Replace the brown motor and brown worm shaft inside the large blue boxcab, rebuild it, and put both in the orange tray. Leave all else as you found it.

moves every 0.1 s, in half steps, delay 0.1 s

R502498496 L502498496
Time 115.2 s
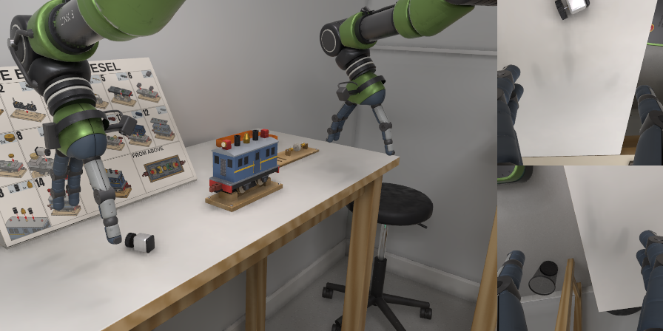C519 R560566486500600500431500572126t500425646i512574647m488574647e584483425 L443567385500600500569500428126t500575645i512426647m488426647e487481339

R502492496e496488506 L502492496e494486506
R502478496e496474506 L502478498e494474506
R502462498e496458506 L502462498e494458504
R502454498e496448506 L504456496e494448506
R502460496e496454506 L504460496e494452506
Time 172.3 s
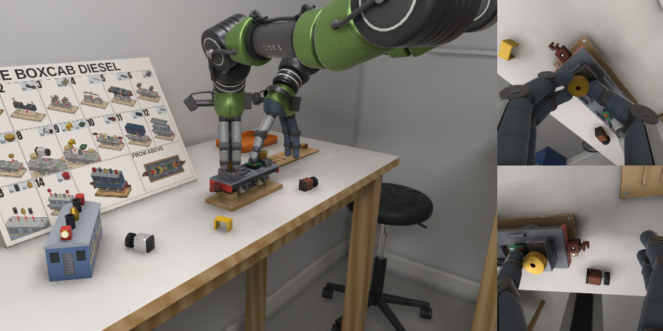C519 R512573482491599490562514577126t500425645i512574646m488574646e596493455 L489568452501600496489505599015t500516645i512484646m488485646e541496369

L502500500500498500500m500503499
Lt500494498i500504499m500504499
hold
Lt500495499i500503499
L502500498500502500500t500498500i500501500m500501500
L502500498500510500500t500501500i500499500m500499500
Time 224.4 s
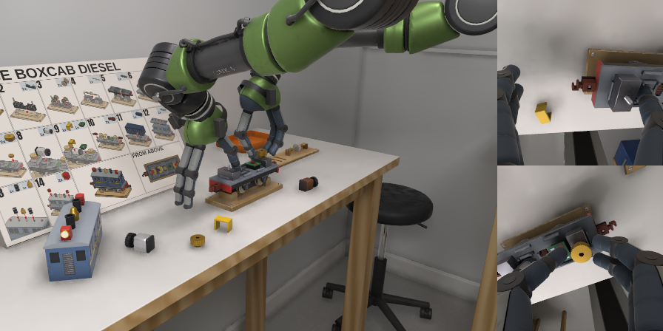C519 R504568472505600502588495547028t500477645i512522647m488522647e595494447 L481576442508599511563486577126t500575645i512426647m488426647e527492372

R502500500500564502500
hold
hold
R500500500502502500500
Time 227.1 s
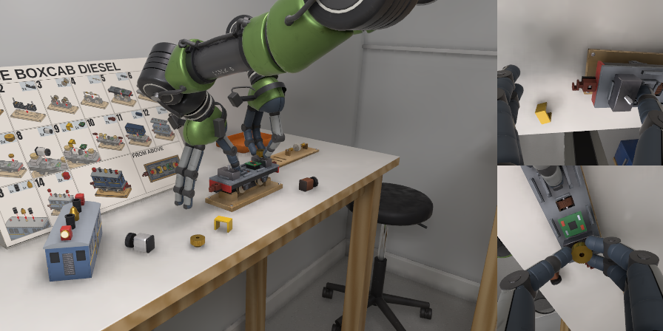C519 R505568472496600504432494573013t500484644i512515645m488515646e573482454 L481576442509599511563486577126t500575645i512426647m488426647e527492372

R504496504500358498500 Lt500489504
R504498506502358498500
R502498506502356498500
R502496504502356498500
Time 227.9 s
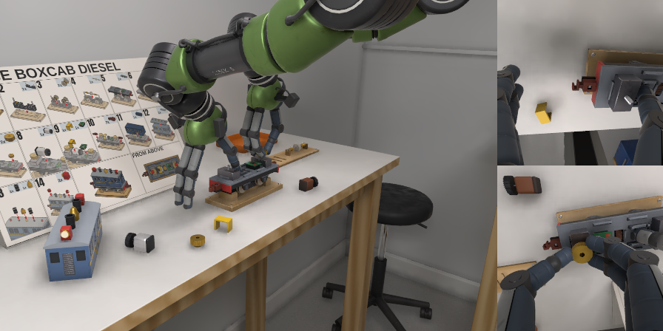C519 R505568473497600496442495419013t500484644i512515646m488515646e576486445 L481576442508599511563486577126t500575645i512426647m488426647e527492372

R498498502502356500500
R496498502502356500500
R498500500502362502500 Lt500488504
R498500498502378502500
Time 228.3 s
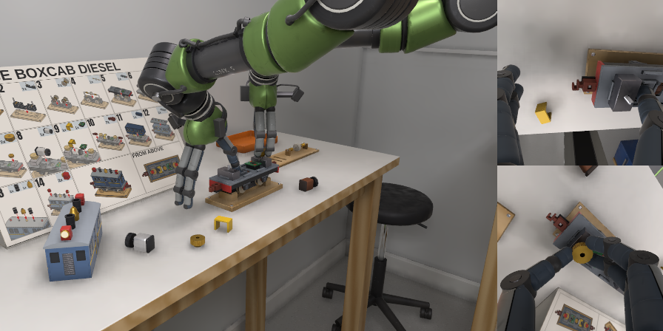C519 R505567473502600495526495404013t500485644i512515646m488516646e590493442 L481576442508599511563486577126t500575645i512426647m488426647e527492372

R500500498500402502500t500512495i500490496
R500498498500438502500t500512496
R502496500
R502494498t500507498i500494498m500492497
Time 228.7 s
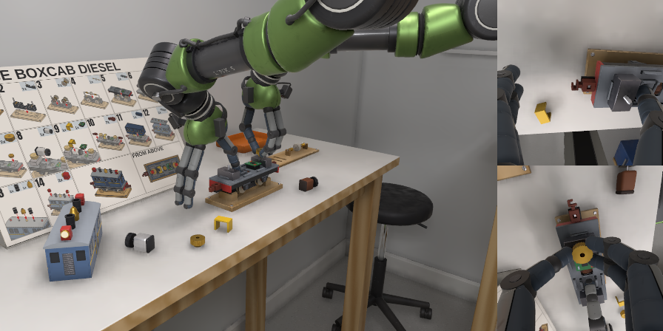C519 R504567473503600497573496432013t500484644i512515646m488515646e598496441 L481576442508599511563486577126t500575646i512426647m488426647e527492372

R502492498
hold
Rt500507498i500495498m500493498
Rm500494498 Lt500489504
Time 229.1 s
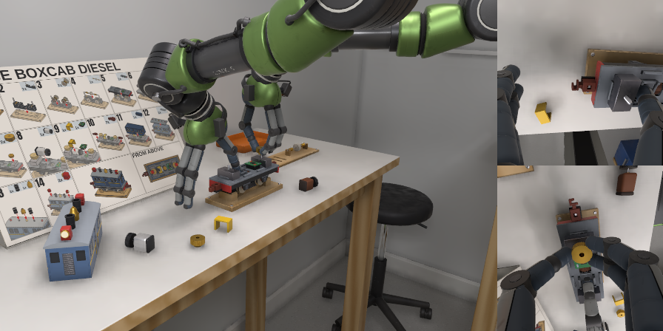C519 R504566472503600497574496433014t500484645i512515646m488515646e599496441 L481576442508599511563486577126t500575645i512426647m488426647e527492372

Rt500506498
Ri500496499
R504494502t500506498 L502506496t500490502i500505500m500505500
R517476511500508500500m500495498 L504486500t500486500i500512500m500512500
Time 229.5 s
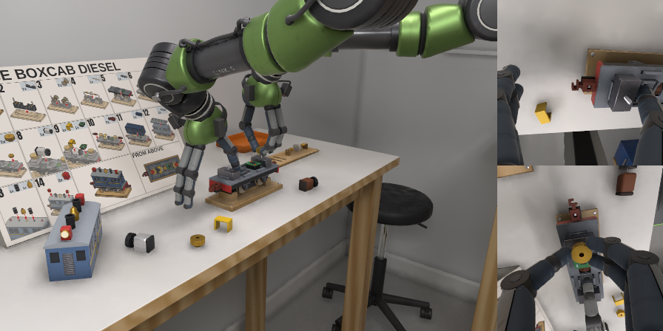C519 R505566472503600497574496433015t500483645i512515646m488515646e599496441 L481576442508599511563486577126t500575645i512426647m488426647e527492372

R538468522500518500500 L506464504t500487500
R569490542500532500500t500505498 L508442505t500488500i500510499m500510499
R598524558500544498500 L508432505496508502500t500503499i500511499m500510499
R615550567500552498500 L508438505496532502500t500506500i500511500m500511500
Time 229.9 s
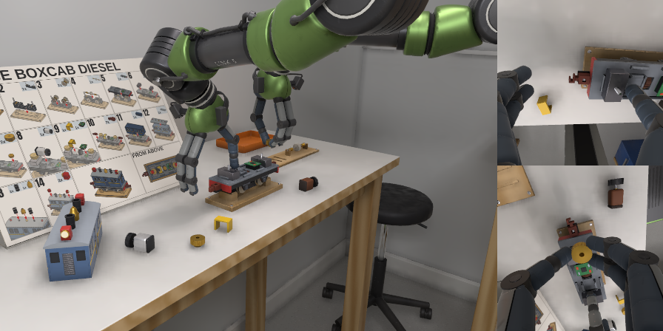C519 R512564477503600496564496424015t500483645i512515646m488516646e603498441 L481570443507599509563489577105t500562645i512439647m488439647e530493371

R615560569500554498500t500506498 L509452507494562502500i500512500m500511500
R604568563500552500500i500495498m500494498 L509468513492590507500i500513500m500512500
R590574554500546500500t500508497i500494497m500493497 L509480519493610511500t500498500i500501500m500499500
R561568536502532498500t500510496i500493497m500492497 L510490525495620512500t500484502i500507500m500506500
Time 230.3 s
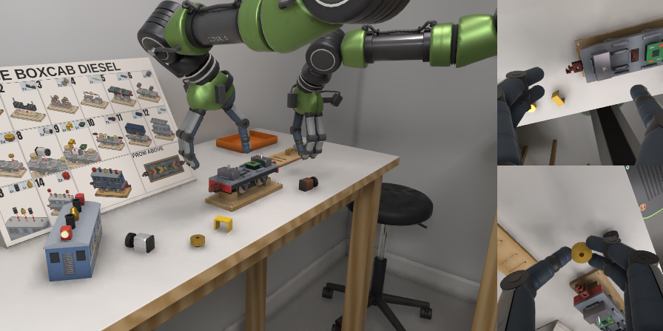C519 R530573488502600495540495408015t500483645i512515646m488516646e613499440 L483562444506600504584493554100t500568645i512452647m488451647e527490375

R535556518502520498500t500511496i500492497m500491497 L512498527497622514500t500496500i500504500
R512538505t500512495i500491497m500490496 L512504527501622514500t500491500i500505500m500504500
R506524500t500509497i500494498m500492497 L512508527503622514500t500491499m500504500
L512508525503622512500
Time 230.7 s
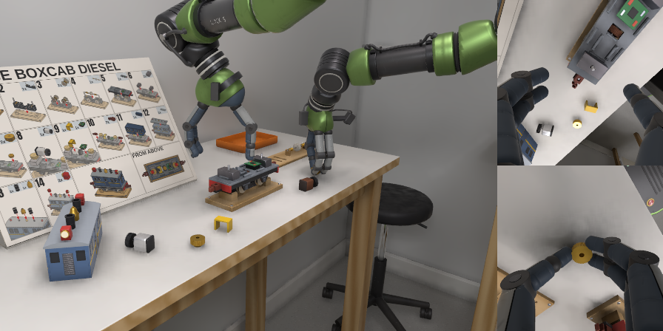C519 R538584493502600495525495403014t500484644i512514645m488515646e614500440 L484562449497600500596503473086t500559646i512457647m488455647e522483388

R502504498 L513508521501622510500t500490500
L515504515496622506500t500496500i500504500m500504500
L519502509494624500500t500480499i500517498m500517498
L520498505490624497500t500497500i500501500m500501500
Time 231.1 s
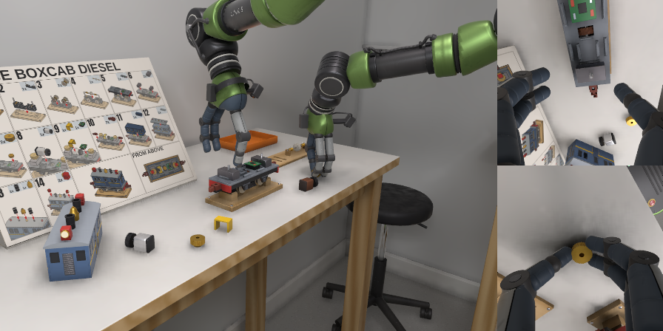C519 R538586493502600495525495403014t500484644i512515645m488515646e614499440 L486563453494600504559507420074t500549646i512458647m488458647e525479396

L522496503490624495500t500499500m500498500
L520496505489622493500t500504500i500491501m500491501
L518498507491622493500m500495500
L517502509495622492500
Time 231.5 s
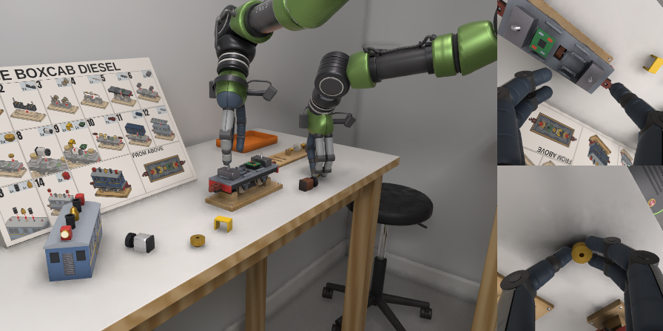C519 R538586493502600495525495403014t500484644i512515645m488515646e614499440 L489563455499600502487502401066t500544646i512460647m488460647e531480398

L515504511497624490500
L515504513499624490500
L515504513499622490500
L515506513503622490500
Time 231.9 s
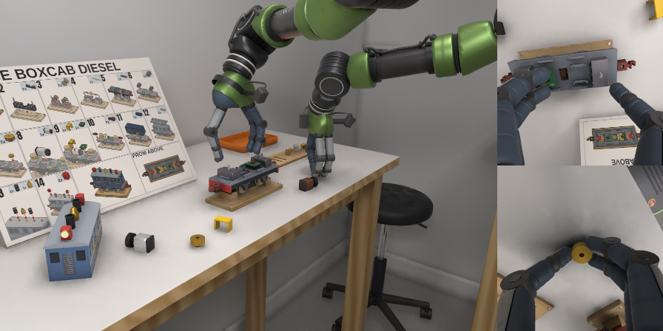C519 R538586493502600495525495403014t500484644i512515645m488515646e614499440 L492564457505600497422503438068t500543646i512458647m488458647e537485393

L515506513505622492500
L517506513508624495500
L517506515510620499500
L515506513512608505500
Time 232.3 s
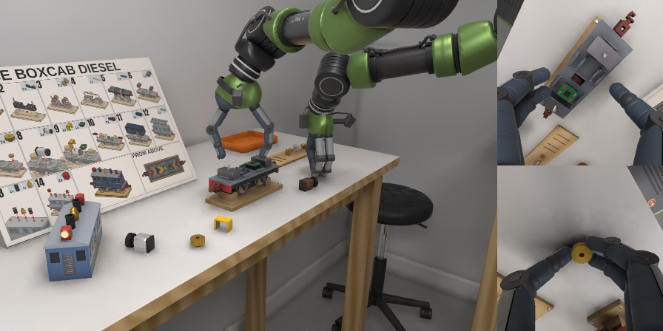C519 R538586493502600495525495403014t500484644i512515645m488515646e614499440 L495565460508600494402509518068t500543646i512458647m488458647e542491384

L511504511513586507500
L506502506511554507500
hold
hold
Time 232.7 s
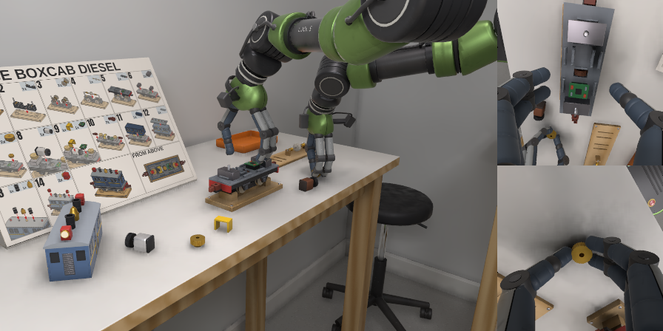C519 R538586493502600495525495403014t500484644i512515645m488515646e614499440 L497566462502600498422503562068t500543646i512458647m488458647e545495376

L502498498
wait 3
L502500496
R500496498 L502500494
L502500496
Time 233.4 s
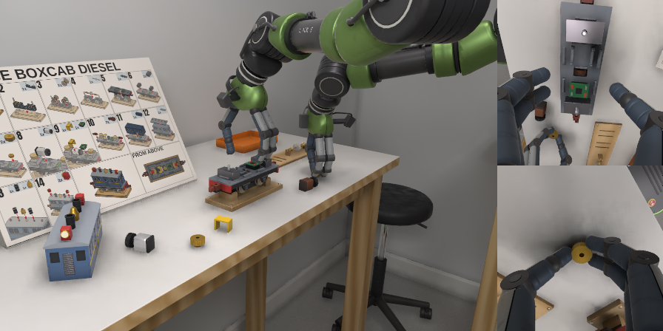C519 R538586493502600495525495403014t500484644i512515645m488515646e614499440 L497566462502600498422502563068t500543646i512458647m488458647e545495374

hold
hold
L502520498t500499500i500501500m500501500
L500540496500500498500t500495500i500504500m500504500
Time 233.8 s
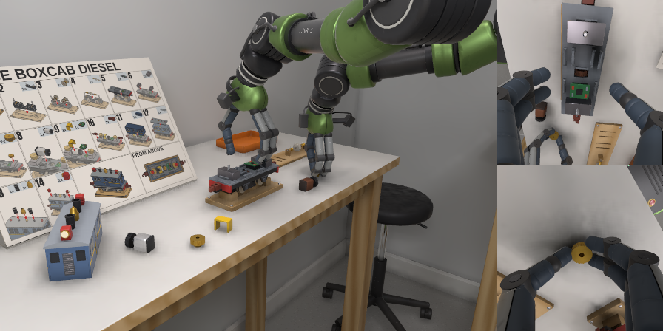C519 R538585493502600495525495403014t500484644i512515645m488515646e614499440 L497566462502600498422502563068t500543646i512458647m488458647e545495374

L500548496t500500499i500501500m500501500
L498540498t500500499
L500528498t500502500
L502518498i500499500
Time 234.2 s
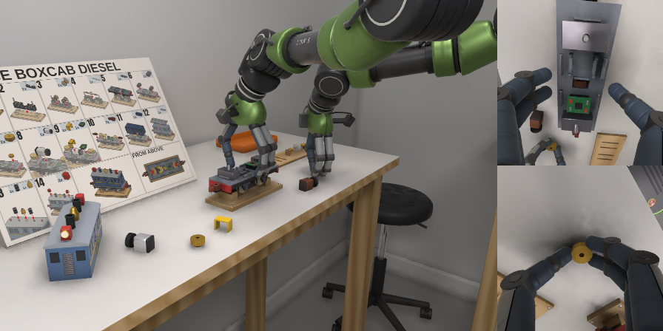C519 R538585493502600495525495403014t500484644i512515645m488515646e614499440 L497574462503600498422503563065t500542645i512460647m488460647e544495376

L502510498
hold
hold
hold
hold
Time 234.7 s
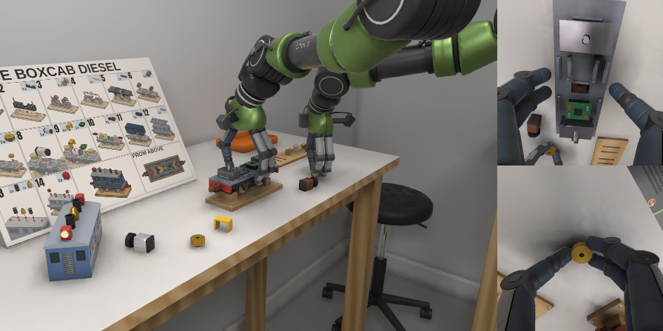C519 R538585493502600495525495403014t500484644i512515645m488515646e614499440 L497576462503600498422503563066t500543645i512460647m488459647e544494377

hold
hold
L500498498
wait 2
Lt500495500i500505500m500505500
hold
Lt500495500m500505500
Lt500495500i500505500m500505500
Lt500495500i500505500m500505500
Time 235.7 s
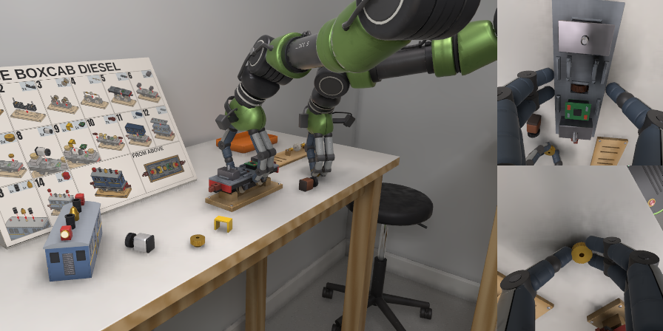C519 R538585493502600495525495403014t500484644i512515645m488515646e614499440 L496576462503600498422503563058t500538646i512464647m488463647e544494377

Lt500495500i500505500m500505500
Lt500499500i500501500m500501500
Lt500487497i500510498m500510498
Lt500475492i500519495m500519495
Lt500467488i500526493m500526493
L500496498i500526493
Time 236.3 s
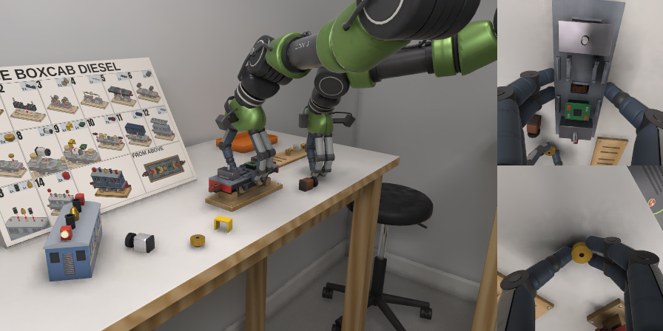C519 R538585493502600495525495403014t500484644i512515645m488515646e614499440 L496576462503600498422503563050t500533645i512466647m488466646e544494377

L502492498i500527493m500527493
L502488498i500527492
L502484498
L502484498
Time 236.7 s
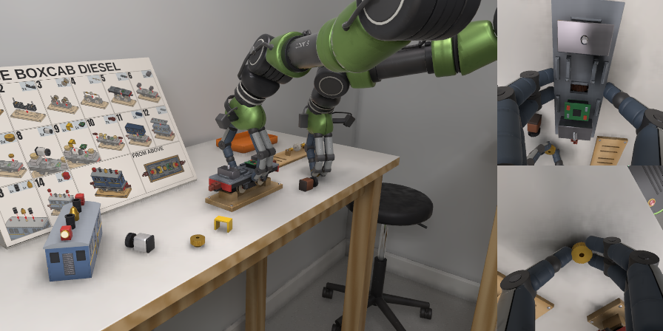C519 R538585493502600495525495403014t500484644i512515645m488515646e614499440 L496576462503600498422503563049t500533645i512466647m488466646e544494377

hold
L502492498
hold
hold
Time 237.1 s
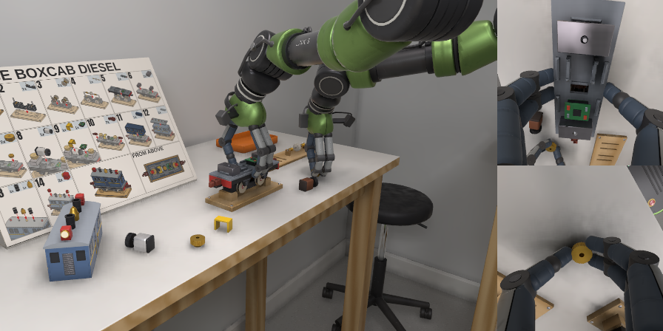C519 R538585493502600495525495403014t500484644i512515645m488515646e614499440 L496574462503600498422503563049t500533645i512466647m488466646e544495376

hold
R502500498t500504499i500497499m500496499 L500462498
R502502498t500499500i500499500m500499500 L495430492500498500500
Rt500499500i500502500m500502500 L476410468500492500500
R502498498t500498500i500503500m500503500 L452418435500484500500
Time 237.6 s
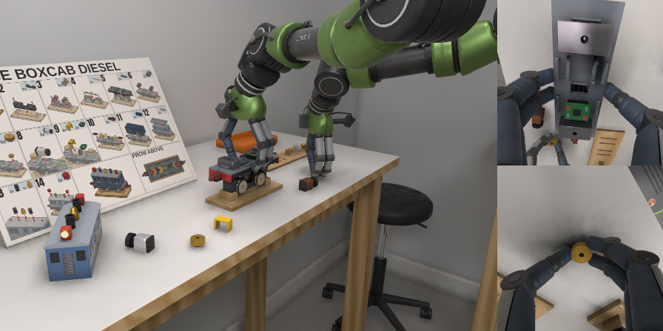C519 R538586493502600495525495403015t500483645i512515646m488516646e614499440 L496569462503600498422503563049t500533645i512466647m488466646e545495375

R500494498t500497500i500504500m500504500 L430446406500476500500
R500488498t500491500i500509500m500509500 L414474389500470500500
R498464496 L408494380498470498500
R491440491500498500500i500507500m500507500 L410500380498470498500
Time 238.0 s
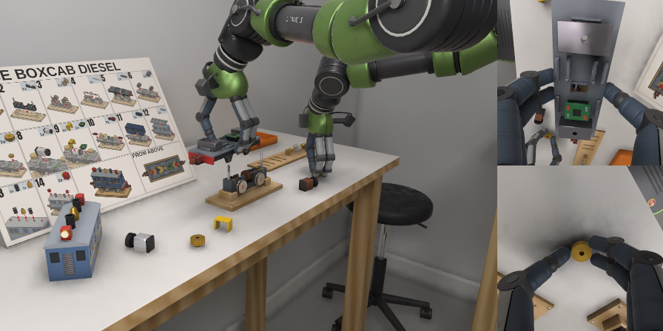C519 R538585493502600495525495403023t500479645i512519646m488520646e614499440 L485558448503600499415503552049t500533645i512466647m488466646e545497367

R464422472500492500500i500504500 L419500393500474500500
R437422450500486498500i500502501 L434500410500480502500
R411430432500482498500t500499501 L458500445
R401444424500480498500i500501501
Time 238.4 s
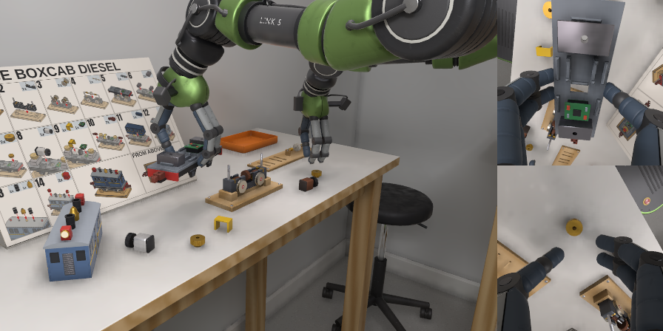C519 R532573489502600496529495404036t500473645i512526646m488527646e614500440 L470559429504600500407504537049t500533645i512466647m488466646e544498361

R395452421498480498500 L498498494
R395456421498480498500 L502496500498500500500
R394460419498480498500
R396470421500480498500
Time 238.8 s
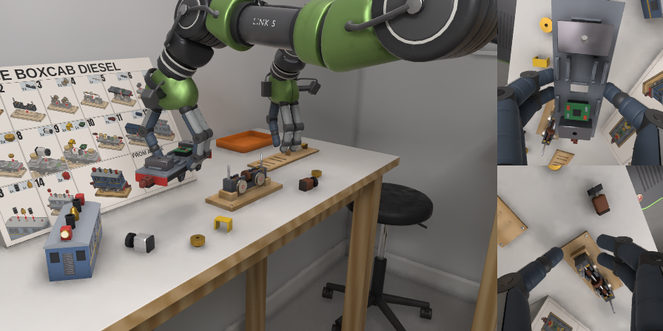C519 R514564475504600496540494409038t500472646i512527647m488527646e602497440 L467559426504600499407504536049t500533645i512466647m488466646e544498360

R413496432500484498500
R434520448500488500500
R464524470
hold
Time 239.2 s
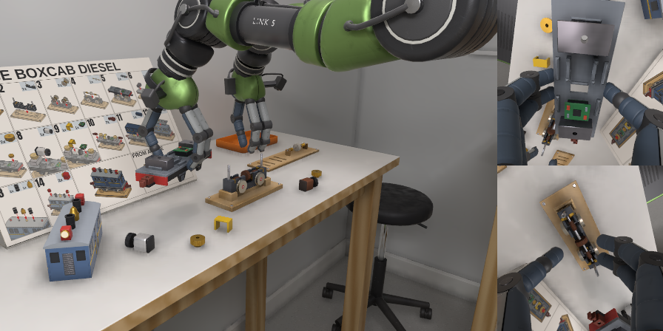C519 R497563463507600496549494413038t500472646i512527647m488527646e587492439 L467559426504600499407504536049t500533645i512466647m488466646e544498360

R500502498
hold
hold
hold
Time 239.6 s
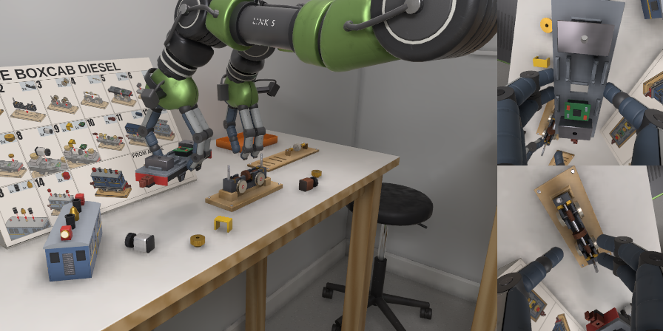C519 R495565462506600496550494414038t500472646i512527647m488527646e585491439 L467559426504600499407504536049t500533645i512466647m488466646e544498360

hold
hold
hold
hold
R504526500t500492500i500508500m500508500
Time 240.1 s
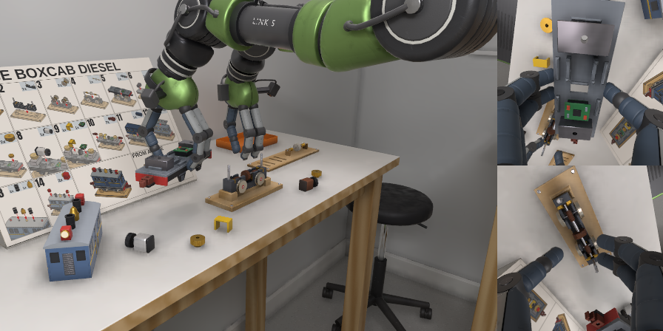C519 R495565462506600496550494414038t500472646i512527647m488527646e585491439 L467559426504600499407504536049t500533645i512466647m488466646e544498360

R504550498498498500500t500491500i500509500m500509500
R504560498
R504552498 L502498502
R504536498
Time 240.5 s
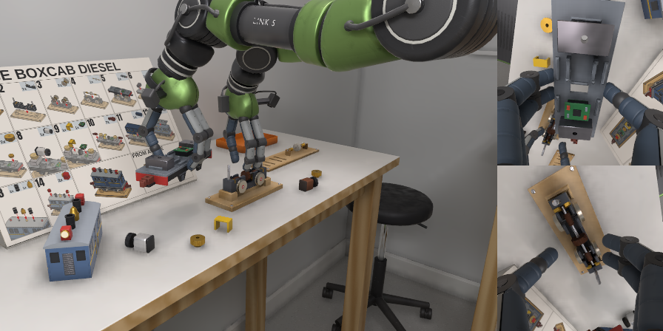C519 R495572461506600495551493414052t500464646i512534647m488534646e583490439 L467559426504600499407504536049t500533645i512466647m488466646e544498360

R504524498
hold
R504504500
hold
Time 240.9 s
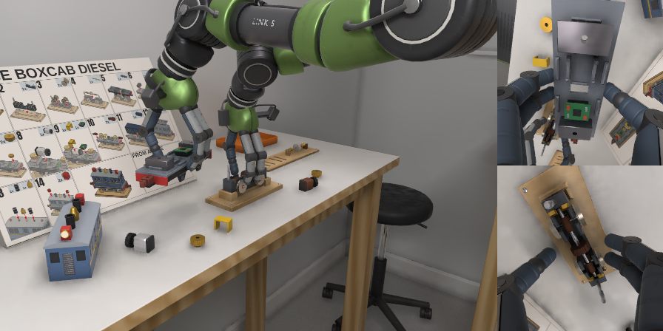C519 R495577461506600495551493414055t500463646i512536647m488535646e582490439 L467559426504600499407504536049t500533645i512466647m488466646e544498360

hold
R502498500
Rt500509500i500494500
Rt500506500i500497501
Rt500506500i500497501
Rt500506500i500497501
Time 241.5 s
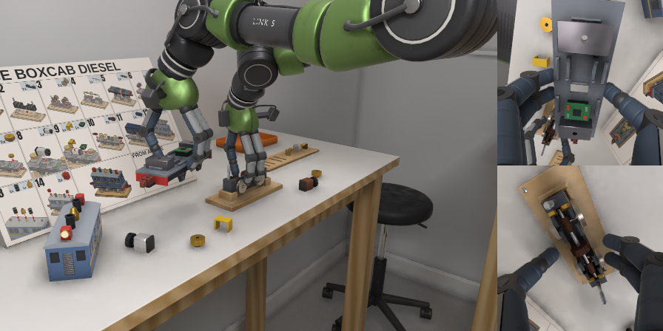C519 R495577461506600495551493414049t500468646i512533647m488535646e581490439 L467559426504600499407504536049t500533645i512466647m488466646e544498360

Rt500506500i500497501
Rt500506500i500496501
Rt500506500i500496501
Rt500506500i500495500
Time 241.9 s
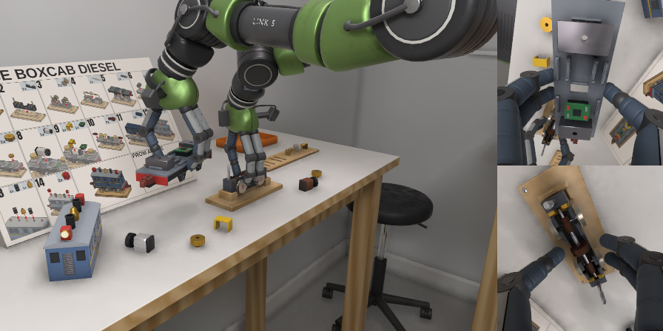C519 R495577461506600495551493414041t500474646i512530648m488535646e581490439 L467559426504600499407504536049t500533645i512466647m488466646e544498360

Rt500507500i500495500
Rt500507500i500494500
Ri500494500
Ri500494499
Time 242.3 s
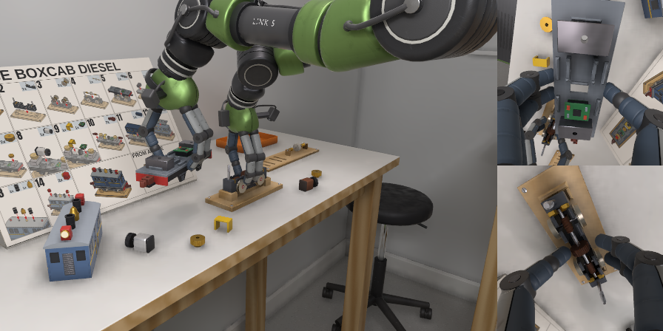C519 R495577461506600495551493414031t500482646i512525649m488535646e581490439 L467559426504600499407504536049t500533645i512466647m488466646e544498360

Ri500494499
Rt500501499i500494499
Rt500502498i500495499 Lt500470490m500527492
Ri500495499
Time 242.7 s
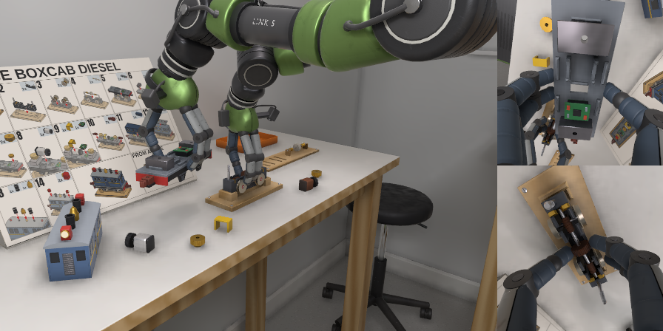C519 R495577461506600495551493414026t500484646i512518648m488535646e581490439 L467559426504600499407504536049t500533645i512466647m488466646e544498360

Rt500502498i500495499
Ri500495500
Rt500502500
Rt500502501
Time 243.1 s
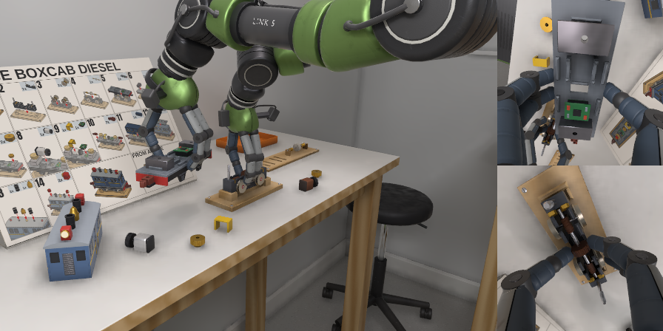C519 R495577461506600495551493414024t500484644i512516648m488535646e581490439 L467559426504600499407504536049t500533645i512466647m488466646e544498360

Rt500503501
R502496500t500504501
R502492500
R502488500
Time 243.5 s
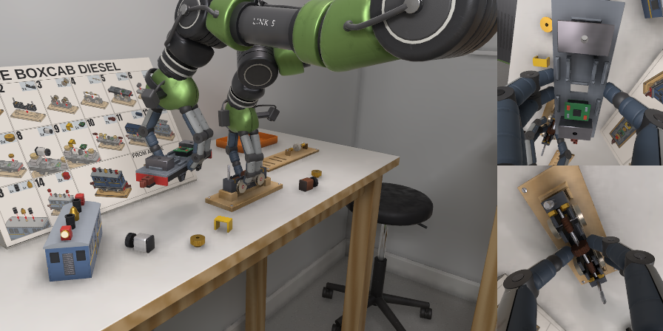C519 R495577461506600495551493414024t500484646i512516649m488535646e581490439 L467559426504600499407504536049t500533645i512466647m488466646e544498360

R502484500
R504480500
R504478500
R504482500
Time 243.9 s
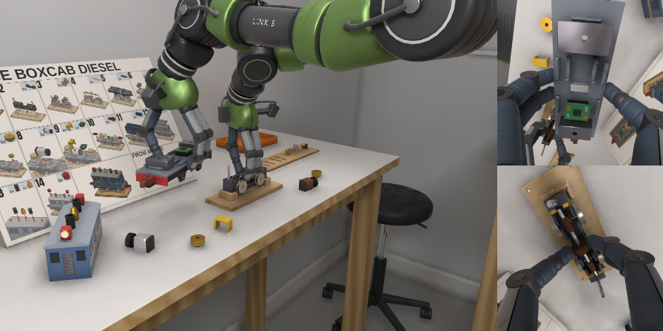C519 R495575461506600495551493414024t500485647i512516649m488535646e582490439 L467559426504600499407504536049t500533645i512466647m488466646e544498360

hold
hold
hold
R502464500500506500500
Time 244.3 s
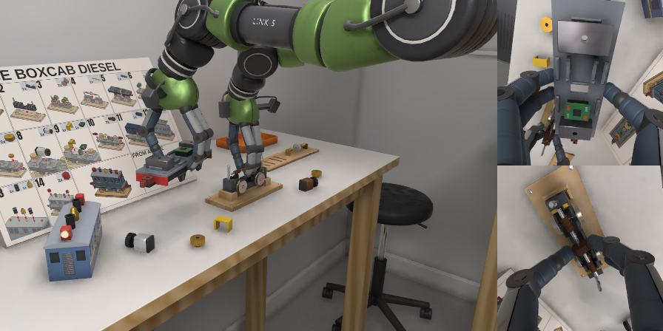C519 R495573461506600495551493414024t500485647i512516649m488535646e583491439 L467559426504600499407504536049t500533645i512466647m488466646e544498360

R506434504500514502500
R528420524500522502500
R558434552500530500500
R581468579500536500500
